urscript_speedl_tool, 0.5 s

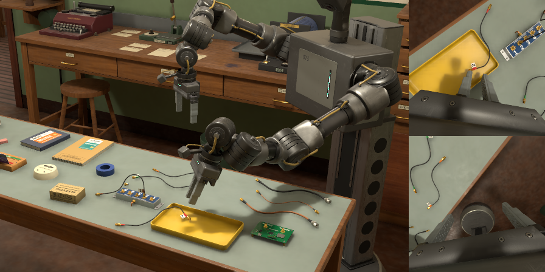R -50 697 1795, 0 100 0, -45 0 90, 110. L -21 780 1365, -36 93 -6, -23 -3 97, 22. Camera 849, 1 40 92, 100 -2 0

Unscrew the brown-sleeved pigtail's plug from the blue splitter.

speedl(in_tool([0.000, 0.000, 0.000, 0.00, 0.00, 0.00]), a=5) # right
rq_move(0) # right
speedl(in_tool([0.103, 0.126, 0.008, -0.15, 0.49, 0.30]), a=5) # left
rq_move(194) # left
